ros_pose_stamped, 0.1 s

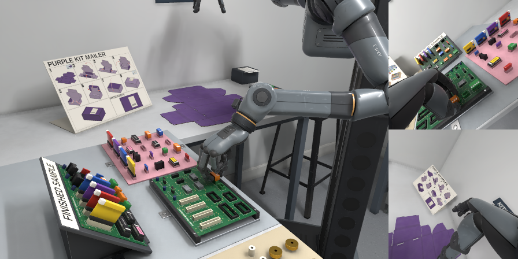R 508 -196 1239, 0 0 -100, 100 0 0, 96, tips 17 -13 122, 29 106 123, 6 107 125, -18 107 121. L 314 512 898, 5 3 -100, -72 -69 -5, 16, tips 16 -30 123, 25 -62 125, 6 -62 124, -14 -43 56. Base. Camera 159 1225 1342, 26 -88 -41, -96 -28 0
right_pose: {position: {x: 0.5076, y: -0.1961, z: 1.2389}, orientation: {x: -0.707, y: -0.707, z: 0.000, w: 0.000}}
right_gripper: {position: 0.0960}
right_thumb: {thumb_x: 0.0168, thumb_y: -0.0127, thumb_z: 0.1219}
right_index: {index_x: 0.0291, index_y: 0.1060, index_z: 0.1235}
right_middle: {middle_x: 0.0056, middle_y: 0.1070, middle_z: 0.1246}
right_ring: {ring_x: -0.0180, ring_y: 0.1068, ring_z: 0.1211}
left_pose: {position: {x: 0.3142, y: 0.5119, z: 0.8977}, orientation: {x: -0.920, y: 0.390, z: -0.017, w: 0.021}}
left_gripper: {position: 0.0157}
left_thumb: {thumb_x: 0.0162, thumb_y: -0.0300, thumb_z: 0.1230}
left_index: {index_x: 0.0249, index_y: -0.0623, index_z: 0.1245}
left_middle: {middle_x: 0.0056, middle_y: -0.0621, middle_z: 0.1243}
left_ring: {ring_x: -0.0135, ring_y: -0.0427, ring_z: 0.0565}
base: {forward: 0.0000, left: 0.0000, turn_left: 0.000}

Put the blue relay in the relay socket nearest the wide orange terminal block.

right_pose: {position: {x: 0.5077, y: -0.1962, z: 1.2388}, orientation: {x: -0.707, y: -0.707, z: 0.000, w: 0.000}}
left_pose: {position: {x: 0.3201, y: 0.5063, z: 0.9166}, orientation: {x: -0.920, y: 0.390, z: -0.017, w: 0.022}}
left_gripper: {position: 0.0164}
left_thumb: {thumb_x: 0.0163, thumb_y: -0.0297, thumb_z: 0.1230}
left_index: {index_x: 0.0247, index_y: -0.0624, index_z: 0.1245}
left_middle: {middle_x: 0.0056, middle_y: -0.0631, middle_z: 0.1243}
left_ring: {ring_x: -0.0136, ring_y: -0.0397, ring_z: 0.0635}
